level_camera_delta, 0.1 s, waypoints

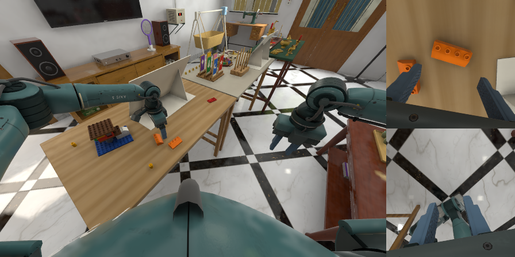R 299 364 256, 0 100 -1, 91 0 -42, 39. L -158 452 424, 0 100 1, -55 0 84, 85. Base. Head -1 46. Camera 509, 0 72 69, 100 0 0

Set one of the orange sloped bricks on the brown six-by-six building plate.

R499501500500500501500 L496500500500501500500 B501500501
